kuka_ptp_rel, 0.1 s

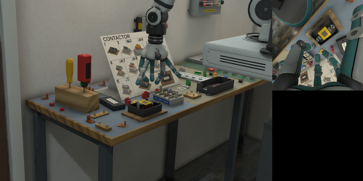R joints -15 29 128 0 23 21, 452 105 136, 1 0 -100, 99 -11 1, 27, tips 0 -22 146, 112 -37 129, 13 18 146, -13 17 147, -111 -36 131. Torso joints 784. Base. Camera -470 1220 548, 64 -71 -30, -73 -68 4

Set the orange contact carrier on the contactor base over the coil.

PTP_REL {A1 -0.26, A2 -2.15, A3 -1.63, A4 -0.11, A5 3.71, A6 3.45}
GRIP(27.8)
